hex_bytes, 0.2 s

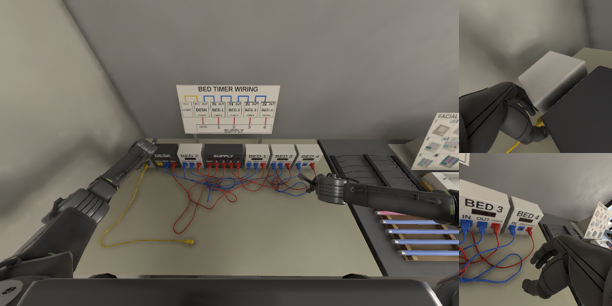R 330 571 289, -10 99 10, 71 0 71, 27, tips 12 20 104, 17 59 105, 4 59 105, -11 59 103, -23 61 92. L -435 641 456, 1 99 14, 99 0 -12, 27, tips 13 -20 105, 17 -59 105, 3 -59 105, -11 -59 102, -23 -61 92. Base. Head 0 50. Camera 704, 0 77 64, 100 0 0

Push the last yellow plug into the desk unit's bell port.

800800800800800800AA980080080080080080080080080080080080080080080082B94A7447F680E864AC7800800800800800800800800800800800800800800800800800800800800
